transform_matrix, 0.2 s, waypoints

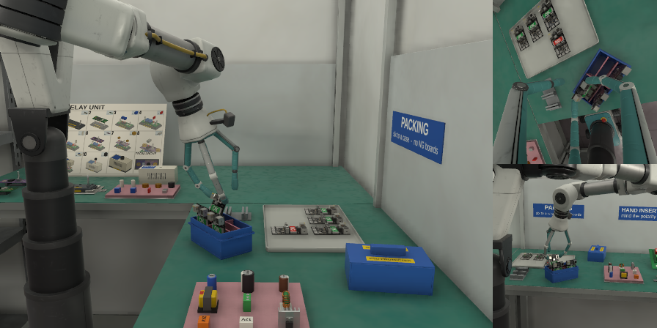R 458 -122 909, 31 22 -93, -75 -54 -38, 52, tips 0 -31 199, 29 15 199, -29 16 199. Camera 522 -1037 1162, -1 98 -20, 100 1 0
matrix: 0.584 -0.752 0.306 0.458 -0.812 -0.540 0.223 -0.122 -0.002 -0.379 -0.925 0.909; gripper: 0.052; thumb: 0.000 -0.031 0.199; index: 0.029 0.015 0.199; middle: -0.029 0.016 0.199

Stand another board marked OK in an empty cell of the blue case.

matrix: 0.584 -0.799 0.141 0.445 -0.812 -0.575 0.103 -0.131 -0.002 -0.175 -0.985 0.894; gripper: 0.048; index: 0.027 0.015 0.199; middle: -0.026 0.015 0.199
